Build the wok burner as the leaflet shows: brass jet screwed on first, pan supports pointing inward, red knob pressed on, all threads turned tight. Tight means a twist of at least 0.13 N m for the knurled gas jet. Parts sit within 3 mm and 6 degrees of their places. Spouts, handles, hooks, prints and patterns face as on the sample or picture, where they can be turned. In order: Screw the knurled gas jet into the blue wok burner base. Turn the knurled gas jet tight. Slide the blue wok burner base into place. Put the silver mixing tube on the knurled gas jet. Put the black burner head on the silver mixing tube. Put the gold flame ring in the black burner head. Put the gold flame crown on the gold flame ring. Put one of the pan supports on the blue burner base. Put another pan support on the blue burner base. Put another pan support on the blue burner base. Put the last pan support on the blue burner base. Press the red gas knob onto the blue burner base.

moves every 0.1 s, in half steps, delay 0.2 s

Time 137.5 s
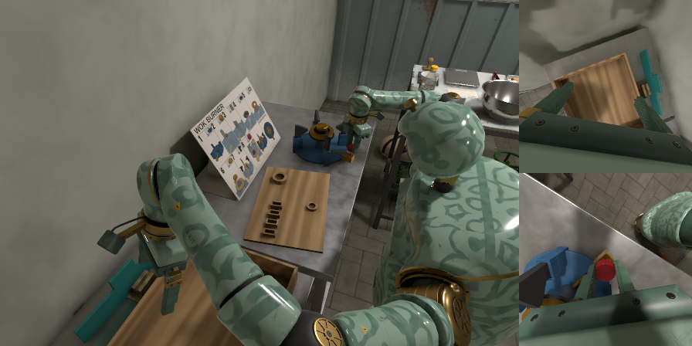C540 R588687505500600500535500406032e659635495 L452627326474594479443502582110e514596287

hold
hold
R501504498
R499510497
R498512499
R498510499
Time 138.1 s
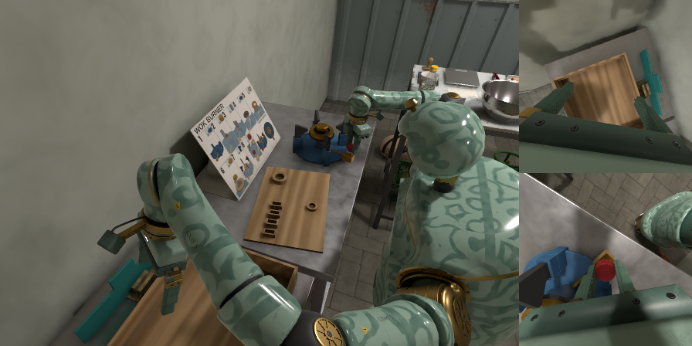C540 R587687505500600500535500406032e659635496 L452627326474594479443502582110e514596287

R501510498
R501510498e500506500
R502510501e500508500
R502510501
R500512500
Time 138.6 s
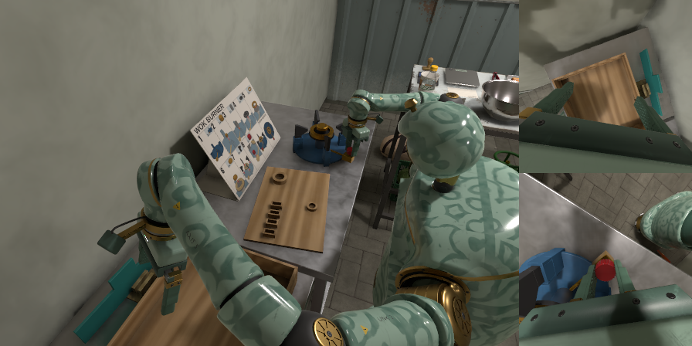C540 R587690505500600500535500406032e659636496 L452627326474594479443502582110e514596287

R500512500
R500510500
R500510500
hold
hold
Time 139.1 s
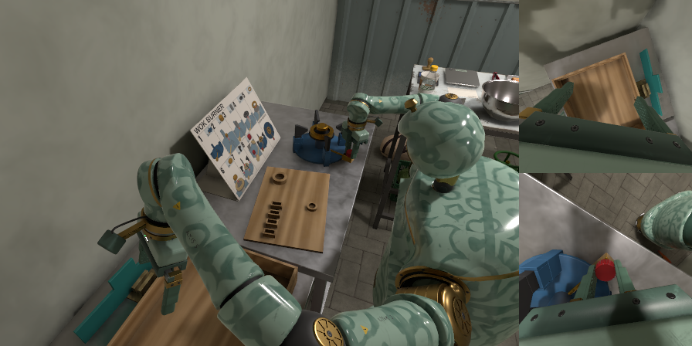C540 R587693505500600500535500406032e659636496 L452627326474594479443502582110e514596287

hold
R500514500
R500522500
R500526500
R500530500
hold
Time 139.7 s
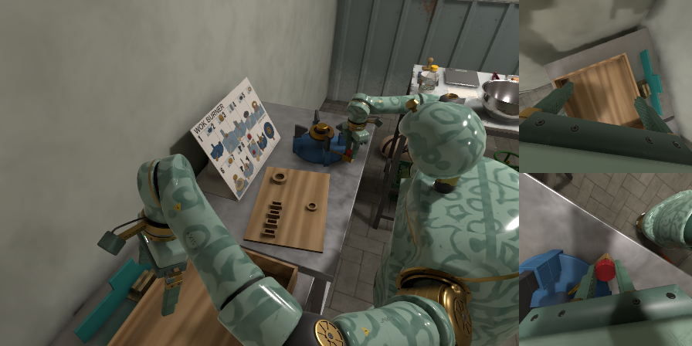C540 R587693505500600501535501406032e659636496 L452627325474594479443502582110e514596287

hold
R500516500
R500504500
R500498500
R498494499
hold
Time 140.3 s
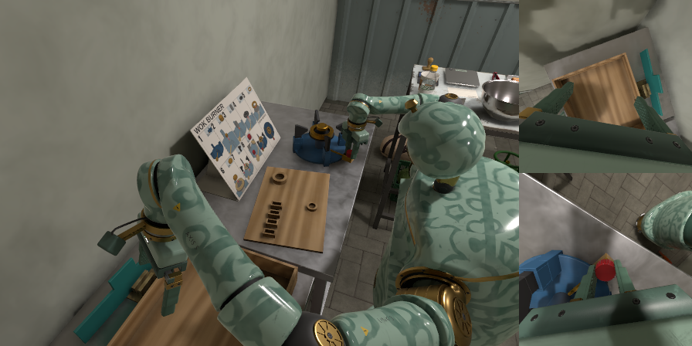C540 R587693505500600500535500406032e659636496 L452628325474594479443502582110e514596287

hold
hold
R498496499499500502513
hold
R500486500
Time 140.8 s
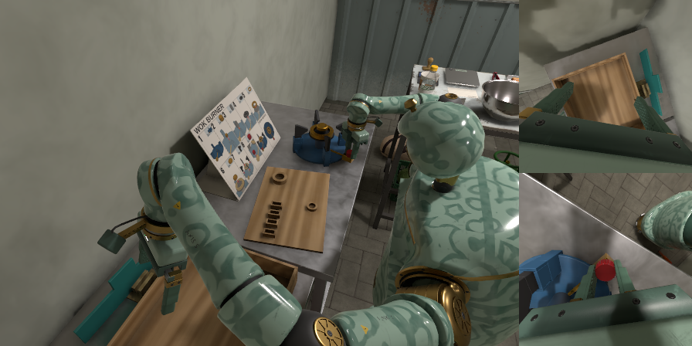C540 R587693505500600500535500406032e659636496 L452627326474594479443502582110e514596287

R502472501
R503450499
R501432498
R501420498
R501414498501500498515
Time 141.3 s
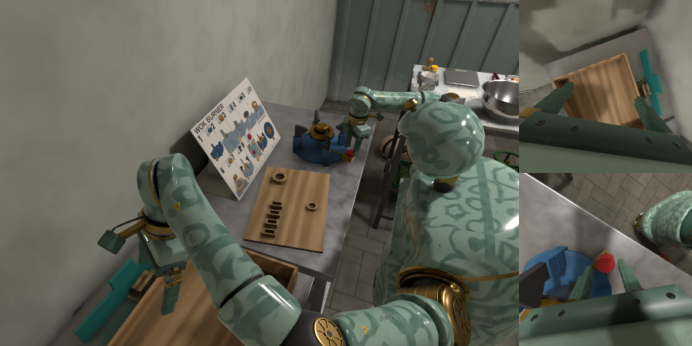C540 R587685505499600500535500406045e659636495 L452627326474594479443502582110e514596287

R500412500
R500412500
R501418498
R501430498
R500450500
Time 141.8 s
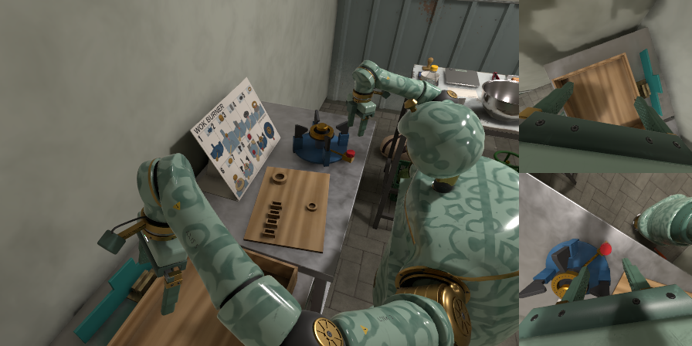C540 R587662505500600501535501406060e655634498 L452627326474594479443502582110e514596287

R500472500
hold
hold
hold
hold
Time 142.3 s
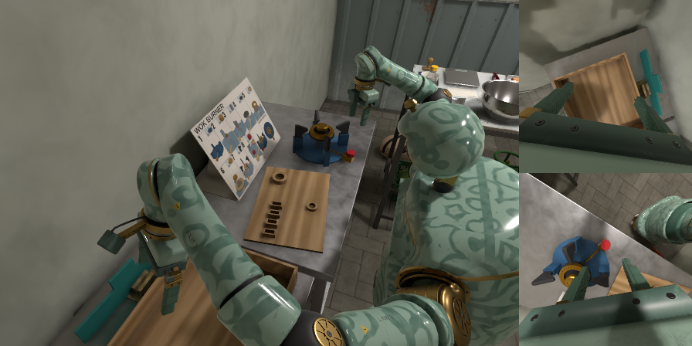C540 R587653505500600500535500406060e650633500 L452627326474594479443502582110e514596287

hold
R501500498499500502500
hold
hold
hold
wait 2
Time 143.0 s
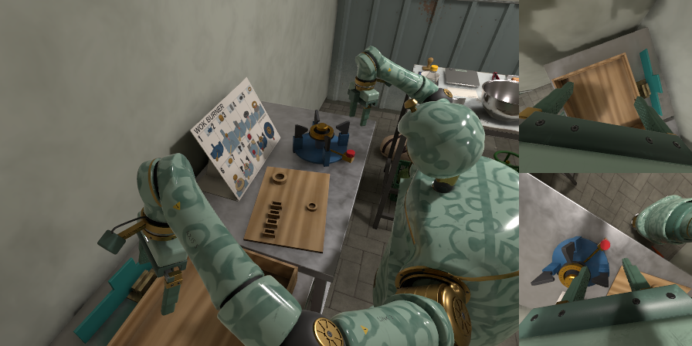C540 R587653505499600500535500406060e651633499 L452627326474594479443502582110e514596287

hold
hold
hold
hold
hold
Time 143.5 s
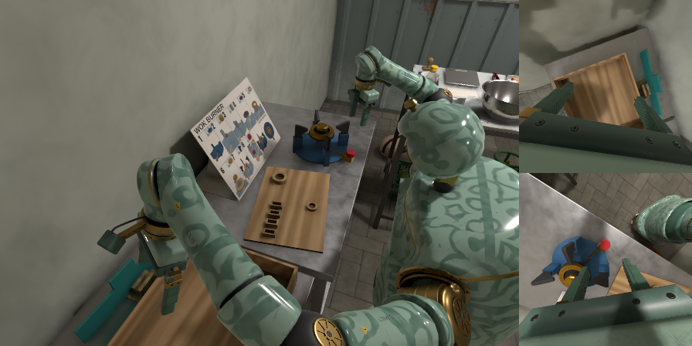C540 R587653505499600500535500406060e651633499 L452627326474594479443502582110e514596287

done
